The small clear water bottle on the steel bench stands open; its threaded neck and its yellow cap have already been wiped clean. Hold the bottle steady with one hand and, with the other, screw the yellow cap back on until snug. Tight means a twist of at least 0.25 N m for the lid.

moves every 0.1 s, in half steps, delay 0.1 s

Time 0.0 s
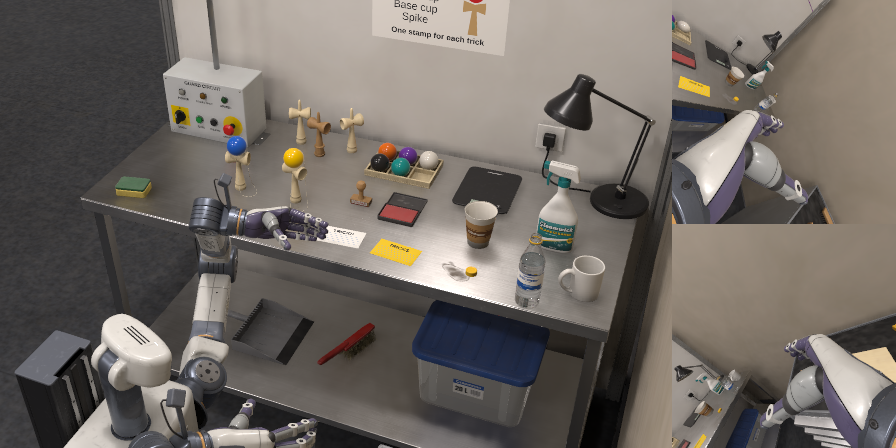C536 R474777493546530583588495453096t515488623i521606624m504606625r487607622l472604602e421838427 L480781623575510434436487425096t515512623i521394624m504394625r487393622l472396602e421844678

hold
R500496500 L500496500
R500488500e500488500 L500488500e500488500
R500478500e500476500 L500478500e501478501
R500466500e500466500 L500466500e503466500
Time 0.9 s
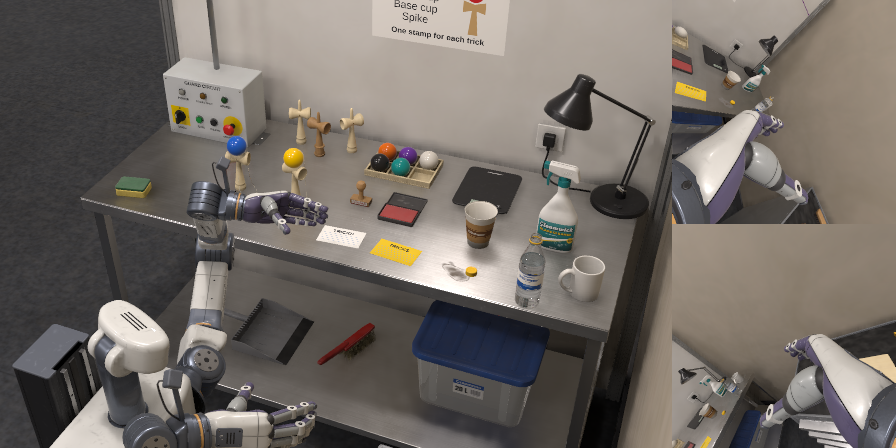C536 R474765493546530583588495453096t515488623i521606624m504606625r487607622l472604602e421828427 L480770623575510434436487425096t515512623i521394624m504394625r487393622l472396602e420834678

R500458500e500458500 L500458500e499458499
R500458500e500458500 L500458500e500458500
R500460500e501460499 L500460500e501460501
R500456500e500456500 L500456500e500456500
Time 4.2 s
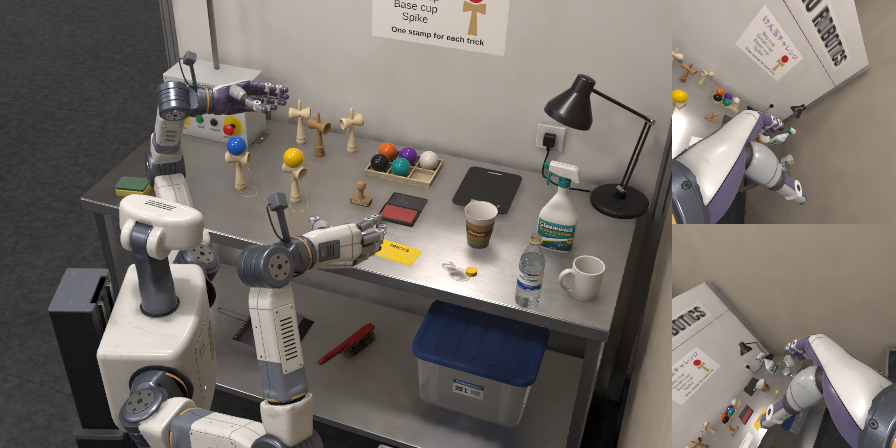C536 R504729569511530595599495490096t515488623i521606624m504606625r487607622l472604602e481790488 L460734692594510468469486406096t515512623i521394624m504394625r487393622l472396602e385797720

B518538568
B517532561
B515525551
B513519540
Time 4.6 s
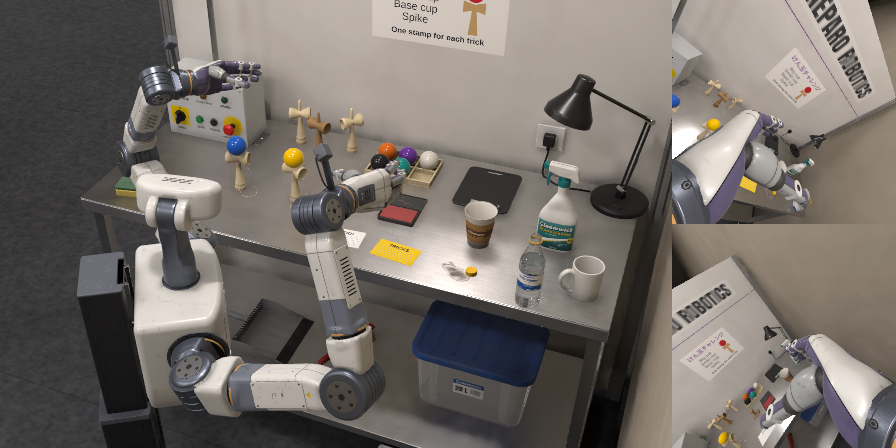C536 R513729609491531595599495511096t515488623i521606624m504606625r487607622l472604602e506790525 L445734720599510488489486402096t515512623i521394624m504394625r487393622l472396602e365797732

B510513529
B505507517
hold
hold
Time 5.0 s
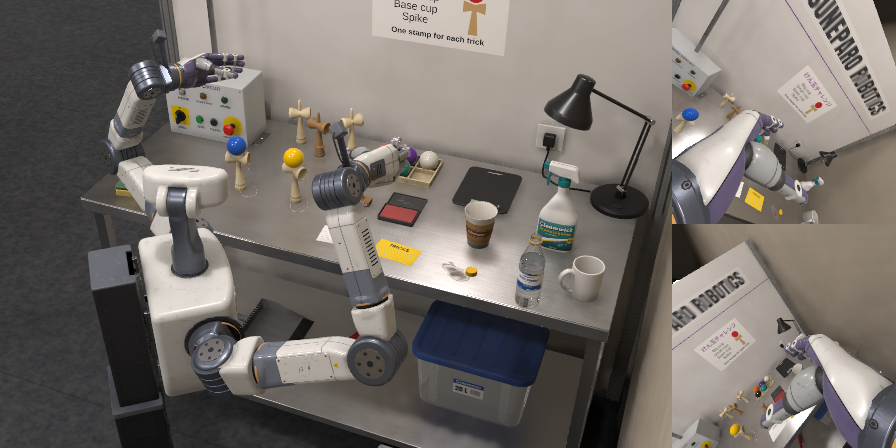C536 R515729627482530594598495520096t515488623i521606624m504606625r487607622l472604602e516790542 L437734731599510497499486401096t515512623i521394624m504394625r487393622l472396602e356797735

hold
hold
hold
hold
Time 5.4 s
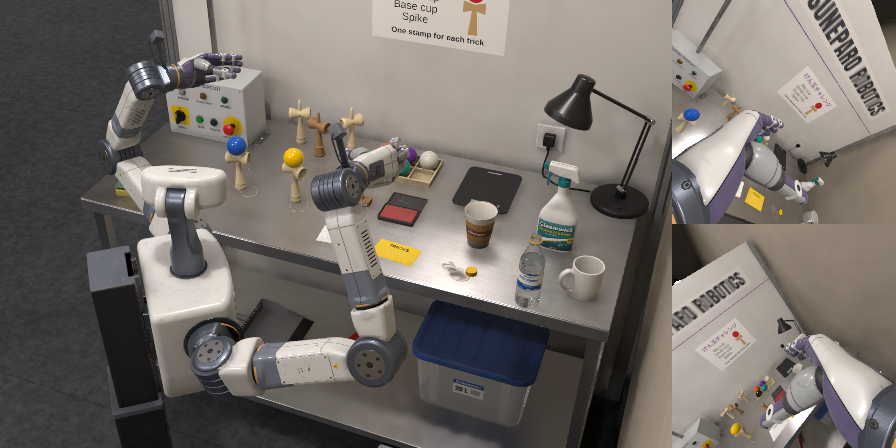C536 R515729625482530594598495520096t515488623i521606624m504606625r487607622l472604602e516790542 L436734730599510497499487401096t515512623i521394624m504394625r487393622l472396602e356797735

hold
hold
hold
hold
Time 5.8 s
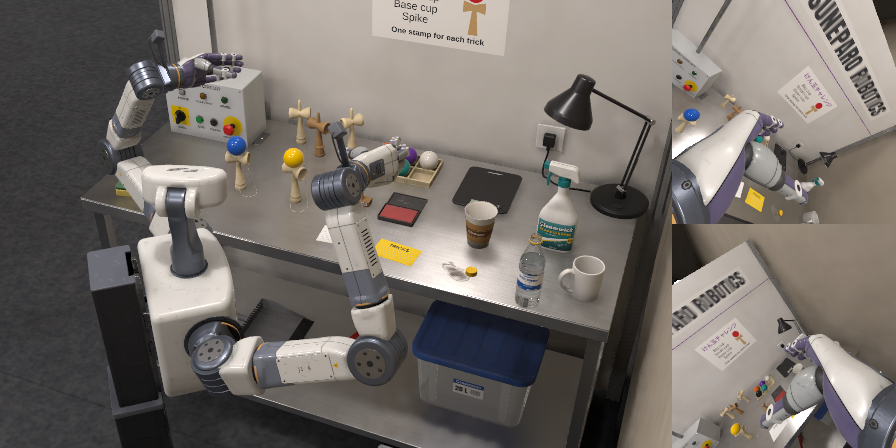C536 R515729626482530594598495520096t515488623i521606624m504606625r487607622l472604602e516790542 L436734730599510497499487401096t515512623i521394624m504394625r487393622l472396602e356797735

hold
E487503
E461509
E427518
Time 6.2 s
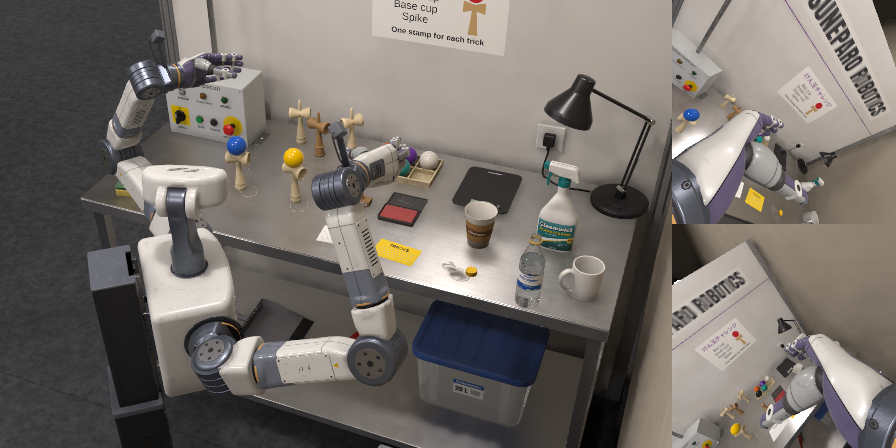C536 R515729626482530594598495520096t515488623i521606624m504606625r487607622l472604602e516790542 L436734730599510497499487401096t515512623i521394624m504394625r487393622l472396602e356797735

E396525
E373531
E364533
E370532
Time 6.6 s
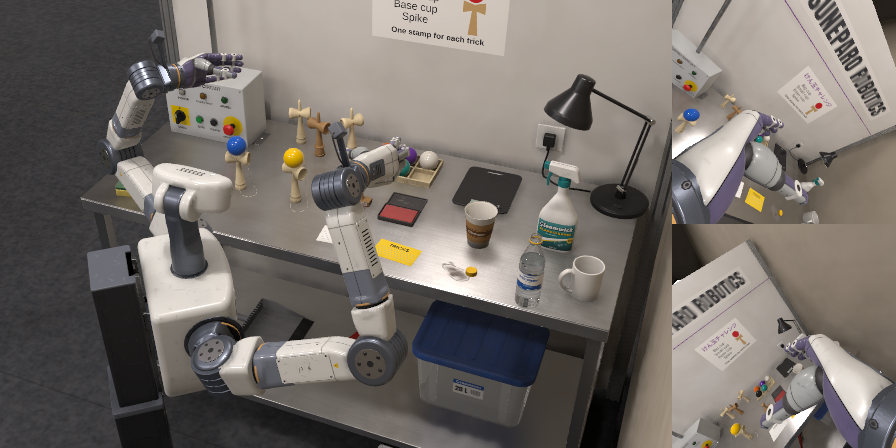C536 R515729626482530594598495520096t515488623i521606624m504606625r487607622l472604602e516790542 L437734730599510497499487401096t515512623i521394624m504394625r487393622l472396602e356797735

E390527
E423519
hold
hold
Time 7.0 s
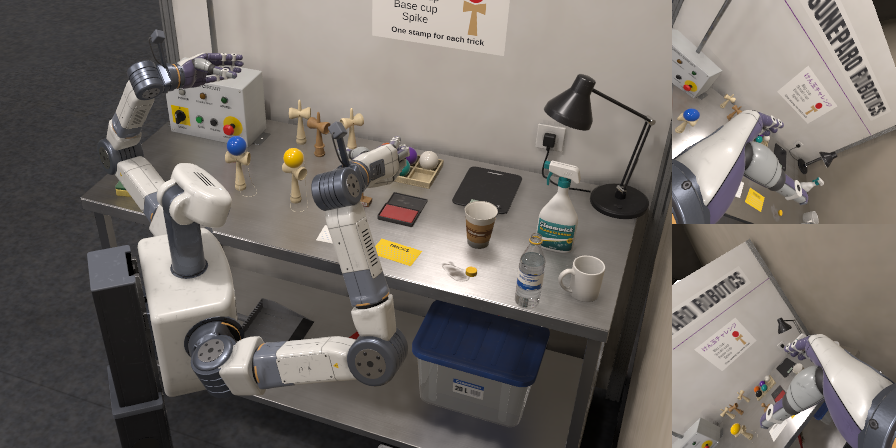C536 R515729626482530594598495520096t515488623i521606624m504606625r487607622l472604602e516790542 L437734730599510497499487401096t515512623i521394624m504394625r487393622l472396602e356797735

hold
hold
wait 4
Li501500500r500507501l500501500
Li502500500m501500500r500533498l502518507
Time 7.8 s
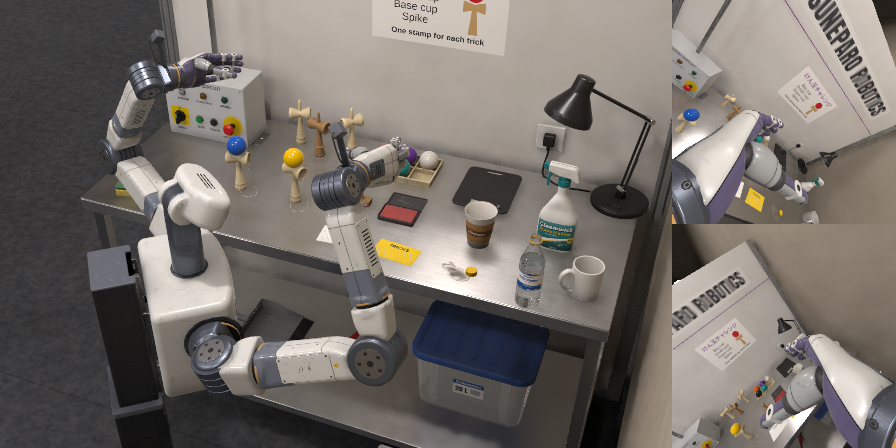C536 R515729626482530594598495520096t515488623i521606624m504606625r487607622l472604602e516790542 L436734730599510497499487401096t515512623i521394624m504394625r487393622l472396602e356797735

Lm502500500r502562474l505549500
Li502500500r502556453l507563475
Lr503533451l505546453
Lr502508471l503518460
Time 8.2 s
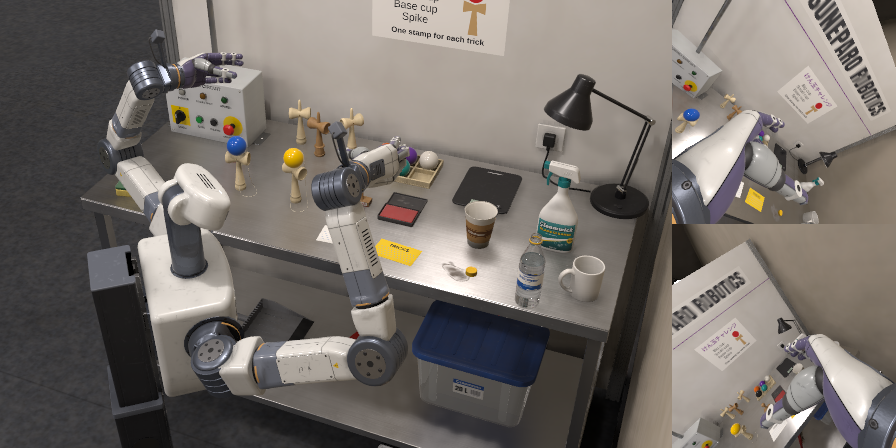C536 R515729626482530594598495520096t515488623i521606624m504606625r487607622l472604602e516790542 L436734730599510497499487401096t515512623i523395624m506394625r490457588l477455593e356797735

Ll500501479
Ll501500496
R503506506500502500500 L506506501503502502500t500490501i500514501m500511500r500499496l501500496
R510516519500508500500 L518516505511506504500t500488501i500515501m500512500
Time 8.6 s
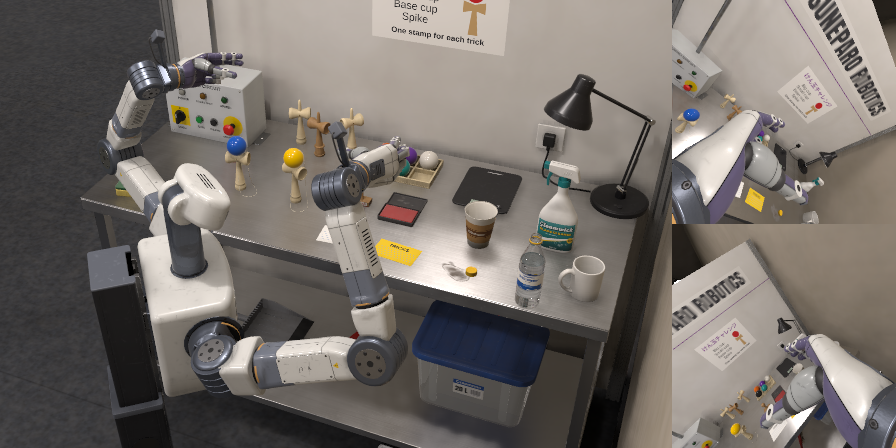C536 R515729626482530594598495520096t515488623i521606624m504606625r487607622l472604602e516790542 L437734730599510497499487401096t515512623i524395624m506394625r490460570l479462562e356797735

R520530534500512500500 L531528510520510509500t500488501i500513500m500512500l500499498
R529542543501518503500 L543540513527512513500t500488500i500511500m500512500
R536550547501520503500 L553546511531514515500t500487500i500511500m500512500
R538552544500520500500 L558546507531516515500t500487500i500505500m500512500
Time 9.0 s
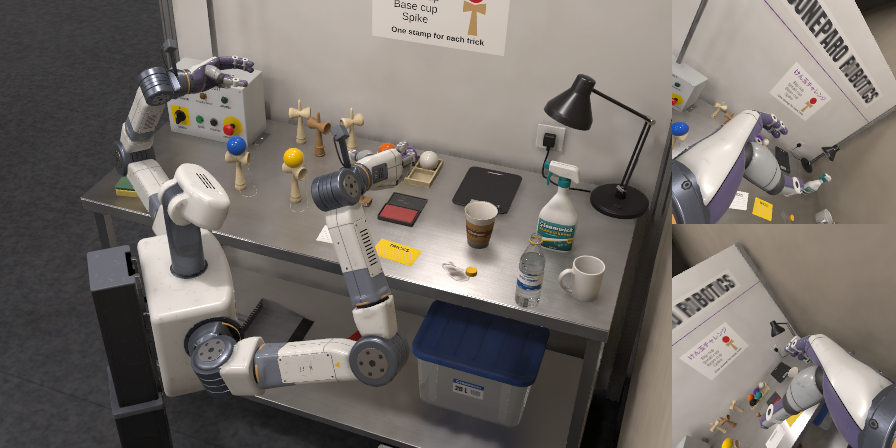C536 R520736633492530595599496510096t515488623i521606624m504606625r487607622l472604602e517792543 L444741732598518492491503400070t515496624i524414625m506410625r490459567l479461560e362803741

R540552538500522500500 L558546502531516515500t500495500i500505500m500505500
R542552535501522503500 L560546499532516516500t500496500m500504500
R543556533501522503500 L565546497533516514500t500495500i500505500m500503500r500500499l500500499
R548556529502520501500 L568546497531514515500t500498500i500501500m500502500l500500499
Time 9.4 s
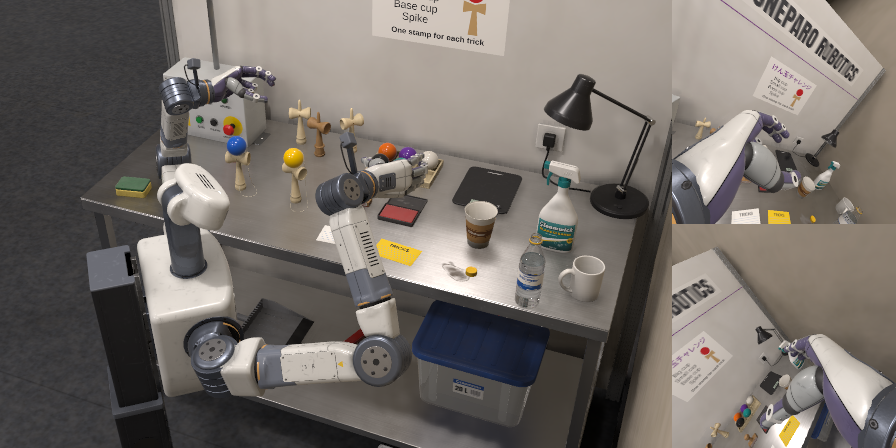C536 R529747642507530595600497494096t515488623i521606624m504606625r487607622l472604602e519797546 L456751732594531486478525406053t515487624i524420626m506419625r490459567l479461560e386814752

R548556524500520500500 L569548495532514516500t500492499i500504499m500505499r500500498
R544554520500522500500 L565546490532516516500t500501500i500499500m501500500r500501500l500500501
R545554518502522501500 L566548488531516515500l500500501
R549556518501522503500 L573550488531516515500r500500501
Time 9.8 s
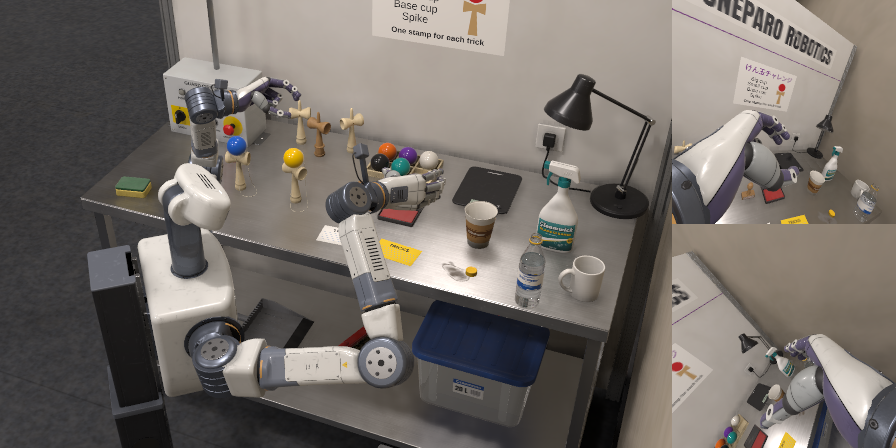C536 R540759646521529593598497478096t515488623i521606624m504606625r487607622l472604602e521802548 L470762730588545484464543417046t515483624i524422625m506422625r490460566l479461559e406824755

R553558516499520502500 L578550486531516515500m500499500
R552558513500522500500e506530517 L582552484532516516500
R550556509502522501500 L581552481532516516500
R550556509501522503500 L585554479531518515500
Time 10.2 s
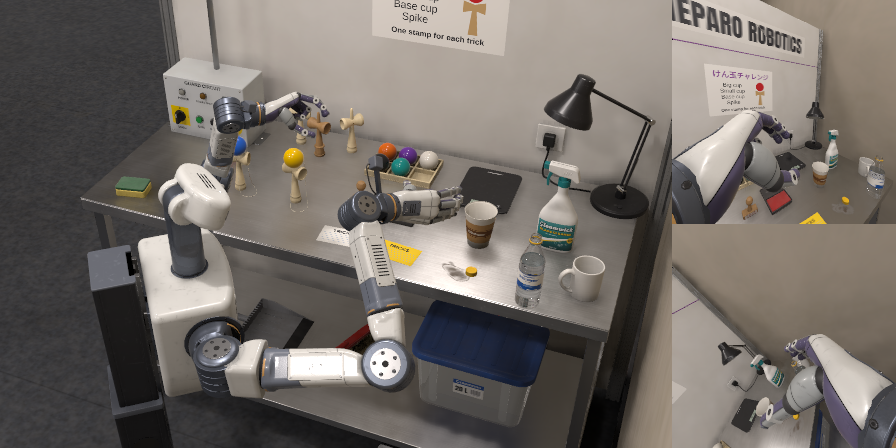C536 R552772649536529589593498463096t515488623i521606624m504606625r487607622l472604602e522807550 L487774727580558487449556434050t515485624i524421625m507421625r490460566l478461560e411830754

R551556508501520503500 L588554478529518514500
R552558506500522500500 L591558475529516514500
R553558504500522500500 L592558473529516514500
R553558504501520503500e501514510 L591558472526516515500
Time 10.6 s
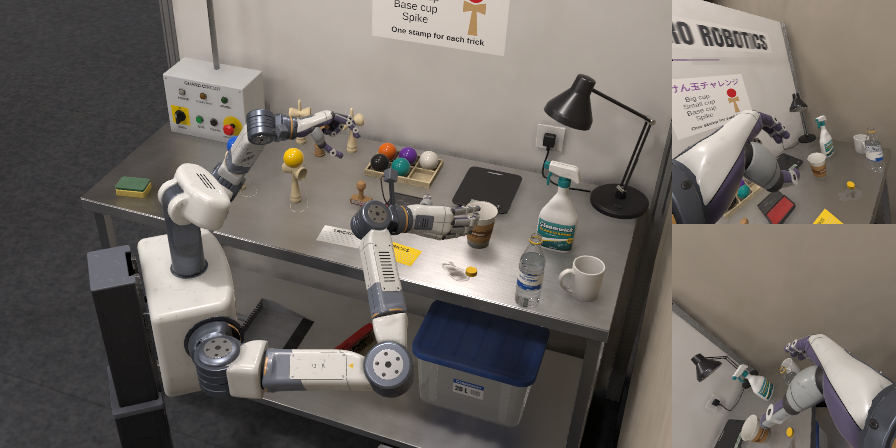C536 R563784651549529582586499449096t515488623i521606624m504606625r487607622l472604602e523813553 L506786722572569491435562455050t515485624i524421625m507421625r490460566l478461560e418834753

R551558503501516503500e500504500 L591558472524514514500
R552558501500510500500 L591558472523512513500
R553558500 L592558471521512512500
R553560500 L590560470521512512500
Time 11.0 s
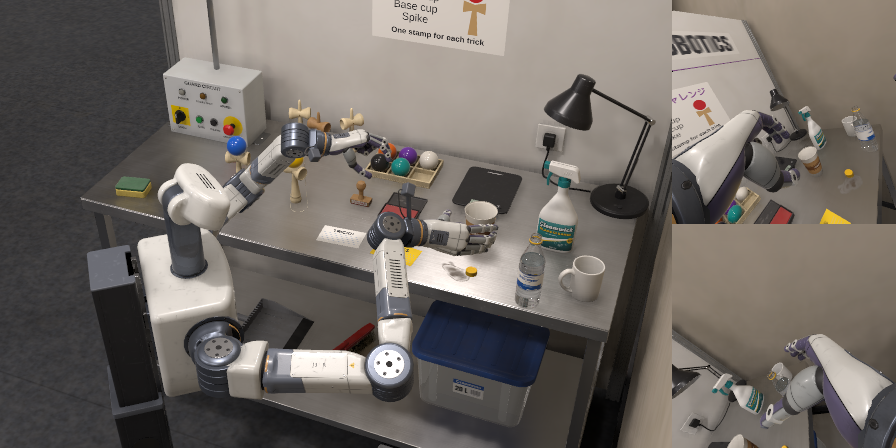C536 R574796651556529577581500441096t515488623i521606624m504606625r487607622l472604602e523816554 L525799716563577498425561473050t515485624i524421625m507421625r490460566l478461560e431837749

R551560499 L589562472519512511500
R549558498 L587562475517510510500
R548560499 L587566475516510509500
R550562500e499506497 L585566474513510509500
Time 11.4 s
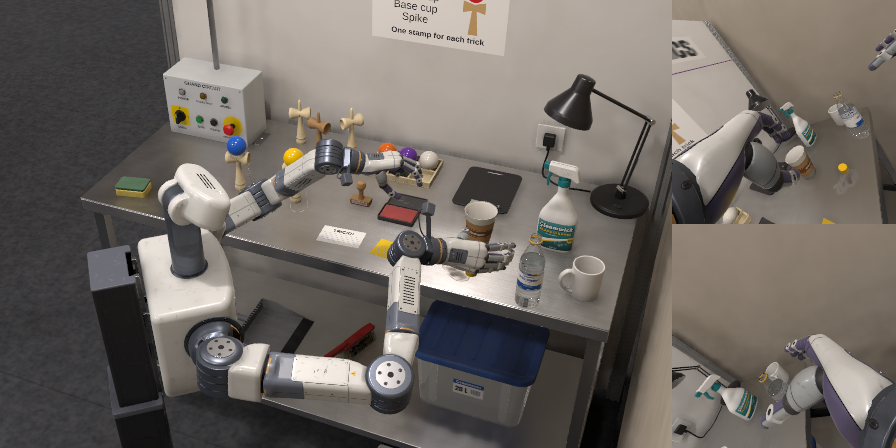C536 R586809651556530577581500441096t515488623i521606624m504606625r487607622l472604602e523823553 L544813710557582504418557489050t515485624i524421625m507421625r490460566l478461560e443840743

R549562502e500486496 L585568474511508509500
R547560501e502470497 L584570476510508508500
R542564503e503468504 L580574480508506507500
R543564505e504466514 L579574485508506507500
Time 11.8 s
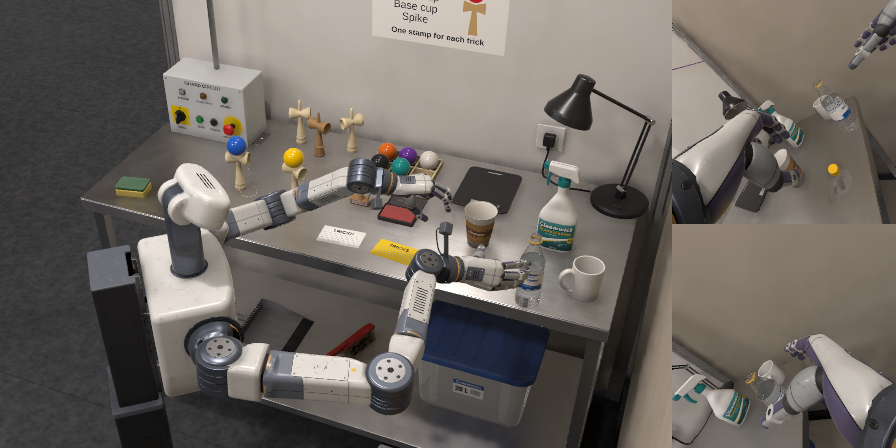C536 R596823651556529577581500441096t515488623i521606624m504606625r487607622l472604602e523821552 L562828705551586507414551499050t515485624i524421625m507421625r490460566l478461560e454844735

R536562509e503464524 L573574488505504507500
R529560509e502468529 L561574493502504505500
R521550512e502474533 L547564498501502503500
R515536510e500474530 L533548502501500503500
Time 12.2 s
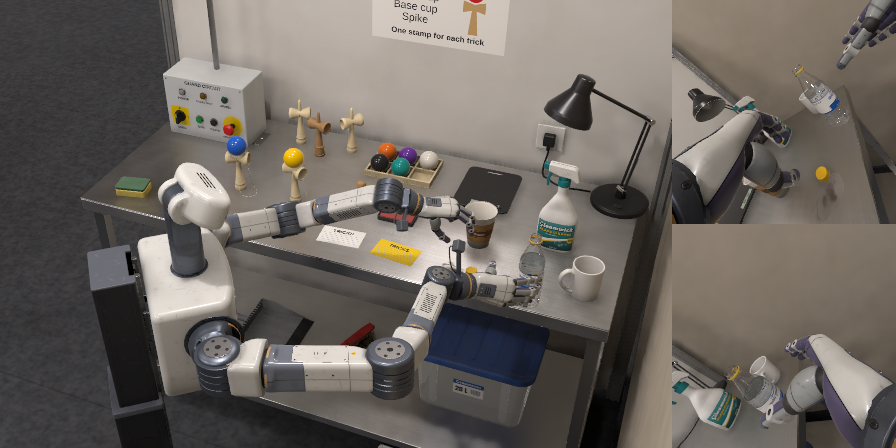C536 R604836653556529577581500441096t515488623i521606624m504606625r487607622l472604602e523815556 L576844702547588509412547504050t515485624i524421625m507421625r490460566l478461560e461847728

R507524508e499482522 L519534503
R503510504e500494512 L508514502
hold
hold
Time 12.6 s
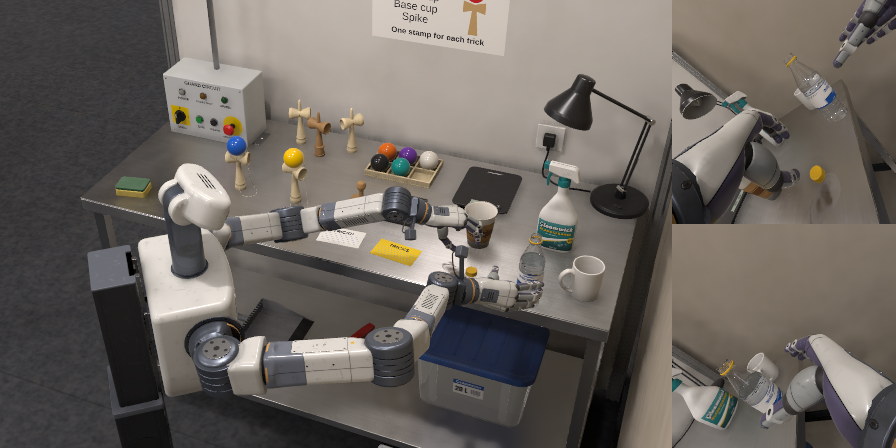C536 R605840655556529577581500441096t515488623i521606624m504606625r487607622l472604602e523811561 L580849703546588509411546504050t515485624i524421625m507421625r490460566l478461560e463849725

hold
R508506514t500510501i500490501m500489500r500489500l500492504 L511512504499500511500t500497500i500501500m500501500
R516510529t500505502i500497501m500499500r500494500l500496502 L523524508496502520500t500492499i500504499m500504499r500500498l500500498
R522516539t500520504i500490503m500493501r500493500l500495503 L530532508493502528500t500496500i500502500m500502500r500500499l500500499
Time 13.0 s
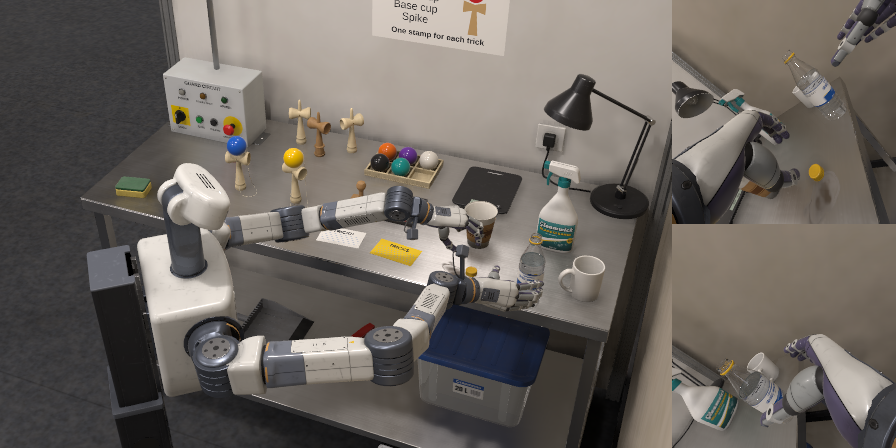C536 R606841656556529577581500441093t515493624i521600626m504601625r488601622l472601604e523812562 L581851703541591508409541504048t515484624i524421625m507421625r490460566l478461560e464848724

R528516541t500505500i500496500m500495500r500496500l501500500 L529540509493500533500t500501500
R529516543t500502500i500496500m500496500l500496502 L526544507494500536500r500500501l501500501
R530516542t500495498m500496499r500497500l500498501 L519548506494500536500
R530514542t500498499i500500499 L514550503492500535500
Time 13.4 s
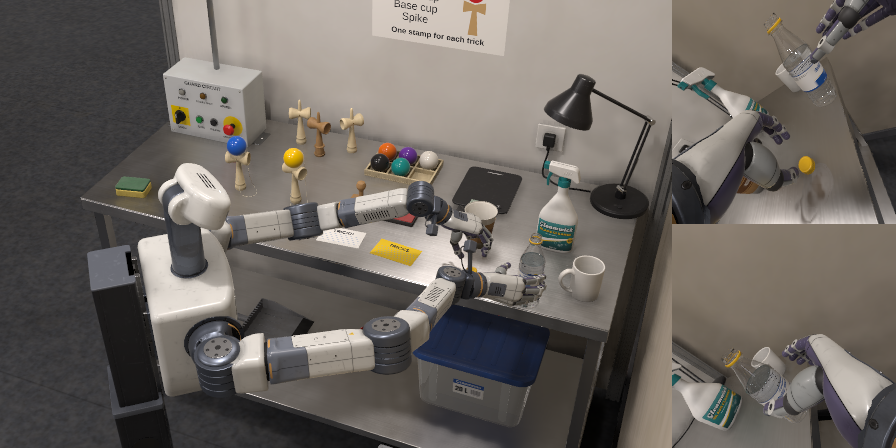C536 R612844665556529577581500441081t515500625i521595626m504597626r488596622l472597606e523816573 L586860705518598503402518503046t515483624i524423625m507423625r490460566l479461559e474840716

R530516542500502500500t500512501i500495501m500496500l500499500 L511552501494500531500
R525512534t500501499i500498499m500499500 L506548501497500519500
R516510525t500510500i500496500m500496500 L502542501
R511504517t500494499i500502499m500501500 L499530502
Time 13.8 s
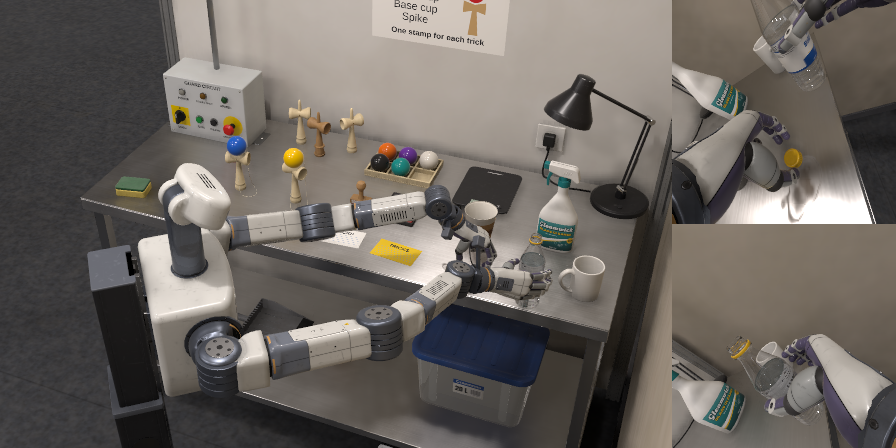C536 R618847673556529577581500441074t515504625i521592626m504594625r488595622l472596606e519821588 L587871705500600499400500503046t515484624i524423625m507423625r490460566l479461560e482833705

R507504513m500501500 L499520502
hold
hold
L500508500
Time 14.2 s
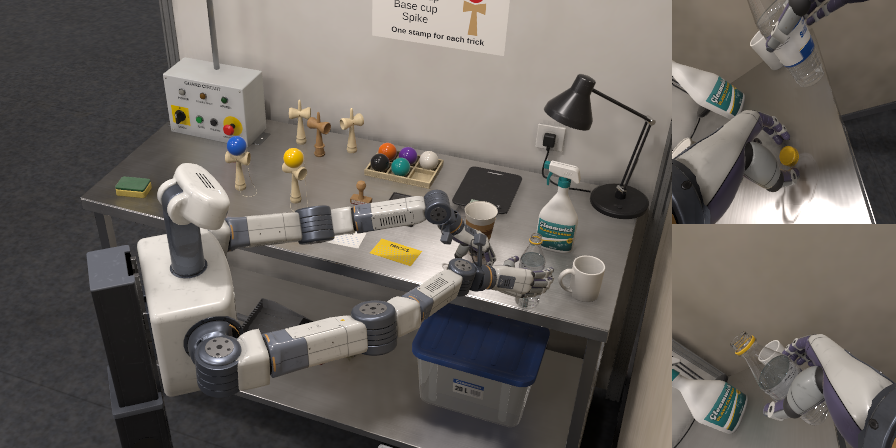C536 R619847675557529577581500441079t515500624i521594625m504594625r488595622l472596606e517823594 L587874705500600499400500503046t515484624i524423625m507423625r490460566l479461560e482835705

hold
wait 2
R503502499
R504502500 Li500499500
hold
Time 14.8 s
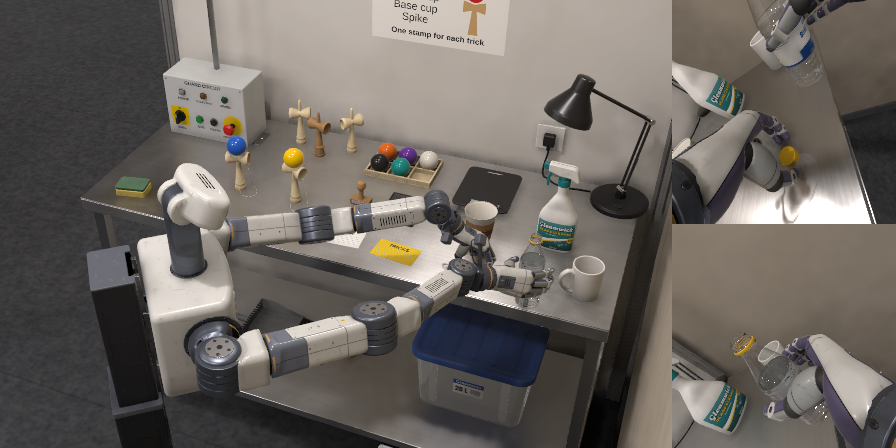C536 R619848675557529577580500441079t515500624i521594625m504594625r488595622l472596606e517823594 L587874705500600500400500503046t515484624i524423625m507423625r490460566l479461560e482835705

hold
hold
R500504500t500505500i500495500m500495500r500495500l500487503 L499506502t500488500i500512500m500512500
R497506501 L497504501
Ri500495500m500495500r500495500l501488502 Lt500488500i500512500m500511500
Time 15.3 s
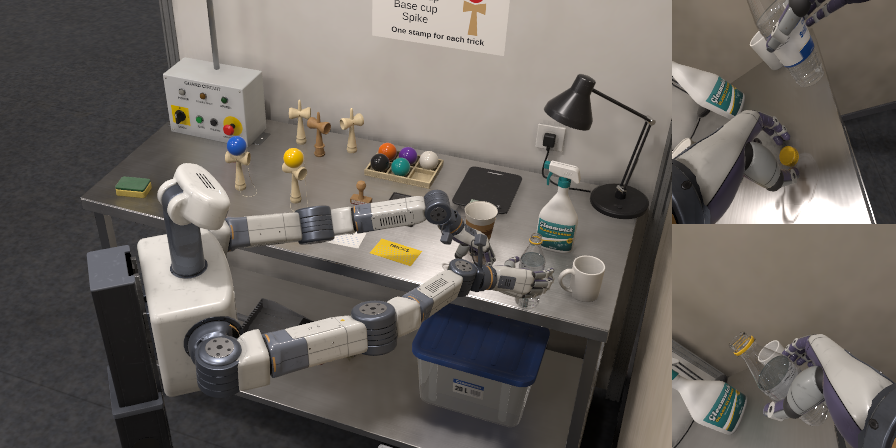C536 R619848675557529577581500441075t515502624i521592625m504592625r488593622l472589608e517823594 L587874705500600500400500503037t515480624i524427626m507428625r490460566l479461560e482835705

Rt500504500i500495500m500495500r500495500l501493500 Lt501492499i499504499m500503499
Rt500504500i500495500m500495500r500495500l500495500 Lt502479494i499509497m499509496r500500497l500500498
Rt500504500i500495500m500495500r500495500l500494500 Lt503467487i498515494m499515493
Rt500504500i500495500m500495500r500495500l500494500 Lt503469488m499514494l500500497
